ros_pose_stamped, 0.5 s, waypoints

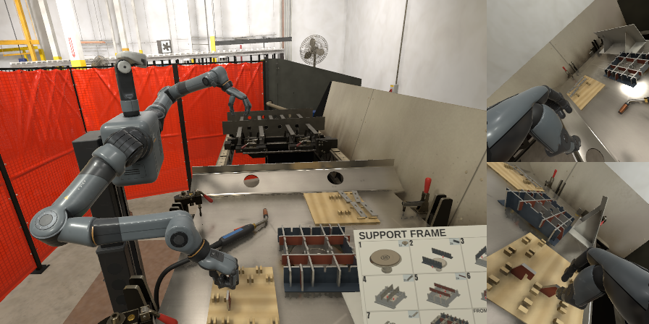R 337 -506 118, -1 1 -100, 98 -18 -1, 4, tips 23 32 124, 25 62 125, 6 44 74, -13 40 66. L 515 241 485, 0 -1 -100, -92 39 0, 45, tips 17 -16 123, 26 -78 125, 6 -77 125, -15 -78 121. Base. Camera 315 -1128 714, 14 93 -34, 98 -17 -5
right_pose: {position: {x: 0.3365, y: -0.5055, z: 0.1177}, orientation: {x: -0.768, y: -0.640, z: 0.000, w: 0.007}}
right_gripper: {position: 0.0043}
right_thumb: {thumb_x: 0.0225, thumb_y: 0.0321, thumb_z: 0.1239}
right_index: {index_x: 0.0248, index_y: 0.0619, index_z: 0.1253}
right_middle: {middle_x: 0.0056, middle_y: 0.0438, middle_z: 0.0742}
right_ring: {ring_x: -0.0131, ring_y: 0.0403, ring_z: 0.0664}
left_pose: {position: {x: 0.5146, y: 0.2406, z: 0.4852}, orientation: {x: 0.554, y: -0.832, z: 0.003, w: 0.002}}
left_gripper: {position: 0.0449}
left_thumb: {thumb_x: 0.0172, thumb_y: -0.0162, thumb_z: 0.1232}
left_index: {index_x: 0.0264, index_y: -0.0778, index_z: 0.1246}
left_middle: {middle_x: 0.0056, middle_y: -0.0773, middle_z: 0.1248}
left_ring: {ring_x: -0.0154, ring_y: -0.0781, ring_z: 0.1206}
base: {forward: 0.0000, left: 0.0000, turn_left: 0.000}

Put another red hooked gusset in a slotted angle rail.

right_pose: {position: {x: 0.3398, y: -0.5076, z: 0.0942}, orientation: {x: -0.768, y: -0.640, z: 0.000, w: 0.003}}
right_gripper: {position: 0.0046}
right_thumb: {thumb_x: 0.0227, thumb_y: 0.0323, thumb_z: 0.1239}
right_index: {index_x: 0.0247, index_y: 0.0620, index_z: 0.1253}
right_middle: {middle_x: 0.0056, middle_y: 0.0440, middle_z: 0.0746}
right_ring: {ring_x: -0.0133, ring_y: 0.0403, ring_z: 0.0665}
left_pose: {position: {x: 0.5149, y: 0.2406, z: 0.4851}, orientation: {x: 0.554, y: -0.832, z: 0.003, w: 0.002}}
left_thumb: {thumb_x: 0.0171, thumb_y: -0.0163, thumb_z: 0.1232}
left_index: {index_x: 0.0266, index_y: -0.0785, index_z: 0.1246}
left_middle: {middle_x: 0.0056, middle_y: -0.0775, middle_z: 0.1248}
left_ring: {ring_x: -0.0154, ring_y: -0.0781, ring_z: 0.1204}
